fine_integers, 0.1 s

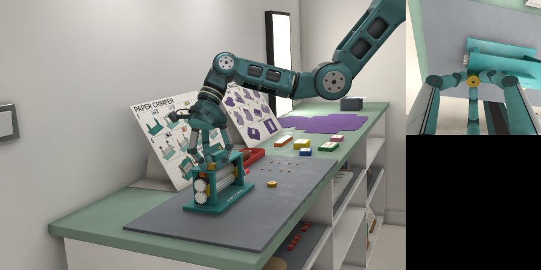R 606 37 997, 0 -1 -100, -74 -68 1, 27, tips 0 -22 152, 18 11 152, -19 11 152. Base. Camera 560 1089 1277, 6 -98 -19, -100 -4 -7
60586,3685,99733,28706,-12593,-37,2689,0,-2235,15166,1849,1068,15152,-1866,1077,15151,0,0,0

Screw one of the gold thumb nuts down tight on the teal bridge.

60688,3710,99725,31011,-5015,-87,2668,0,-2227,15155,1802,1083,15132,-1890,1076,15144,0,2,1
